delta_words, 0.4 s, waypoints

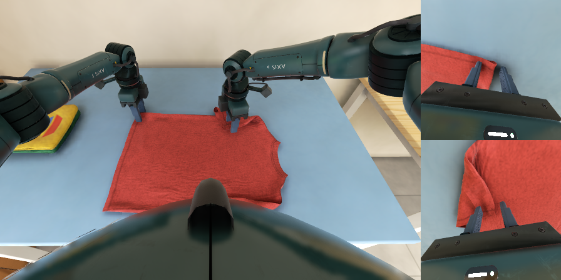R 70 478 442, 0 100 2, 23 2 -97, 40. L -246 492 504, -1 100 -5, 3 5 100, 40. Base. Head 0 52. Camera 1286, 0 79 62, 100 0 0

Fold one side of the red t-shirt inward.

R down 4 L down 1 tipaway 0 B500500500 E501500
